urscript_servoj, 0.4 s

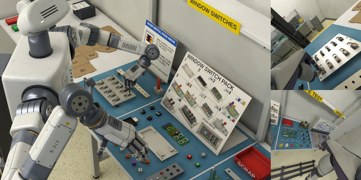R joints 16 87 38 124 98 -106 34, 349 -395 545, 0 0 -100, 100 0 0, 96, tips 15 -12 123, 21 106 124, 4 106 125, -13 107 122, -28 104 102. L joints 11 63 -26 78 86 -108 -148, 316 492 64, -6 -3 -100, 85 52 -7, 0, tips 15 -36 124, 16 -56 125, 6 -44 71, -9 -41 63, -22 -39 57. Torso joints 830. Base. Camera 423 -1174 1392, -4 78 -63, 100 5 0
servoj([0.2758, 1.5270, 0.6709, 2.1678, 1.7089, -1.8416, 0.5938]) # right
rq_move(0) # right
set_thumb([0.015, -0.012, 0.123]) # right
set_index([0.021, 0.106, 0.124]) # right
set_middle([0.004, 0.106, 0.125]) # right
set_ring([-0.013, 0.107, 0.122]) # right
set_little([-0.028, 0.104, 0.102]) # right
servoj([0.1993, 1.0945, -0.4466, 1.3608, 1.5075, -1.8934, -2.5822]) # left
rq_move(255) # left
set_thumb([0.015, -0.036, 0.124]) # left
set_index([0.016, -0.056, 0.125]) # left
set_middle([0.006, -0.044, 0.071]) # left
set_ring([-0.009, -0.041, 0.063]) # left
set_little([-0.022, -0.039, 0.057]) # left
set_torso([0.830])
set_base([0.000, 0.000, 0.0000])

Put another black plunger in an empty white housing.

servoj([0.2753, 1.5302, 0.6699, 2.1645, 1.7101, -1.8394, 0.5923]) # right
servoj([0.2141, 1.0979, -0.4766, 1.2345, 1.6443, -1.8568, -2.6504]) # left
set_thumb([0.015, -0.039, 0.123]) # left
set_index([0.016, -0.054, 0.125]) # left
set_middle([0.006, -0.043, 0.071]) # left
set_little([-0.022, -0.039, 0.058]) # left
